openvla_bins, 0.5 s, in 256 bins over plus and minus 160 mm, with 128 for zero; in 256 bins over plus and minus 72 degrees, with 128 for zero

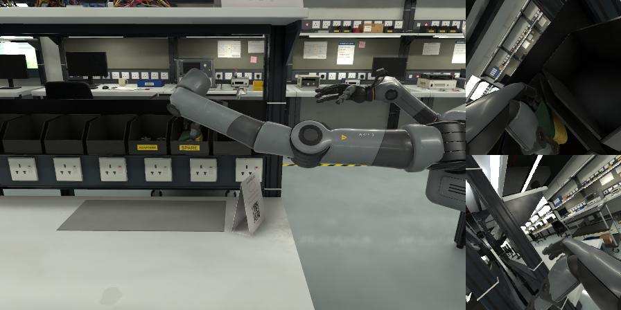R 357 -216 1281, -89 38 -26, -41 -41 81, 96, tips 17 -13 122, 29 106 124, 6 107 125, -18 107 121. L -126 -66 1099, -22 86 47, -2 47 -88, 72, tips 16 -1 123, 27 -89 125, 6 -90 125, -16 -82 121. Camera 526, 0 -95 -30

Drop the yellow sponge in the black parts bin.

128 128 128 128 128 128 255 128 128 128 128 128 128 128 128 128 128 128 128 128 132 130 128 128 128 152 128 128 128 128 128 128 128 128 128 128 128 128
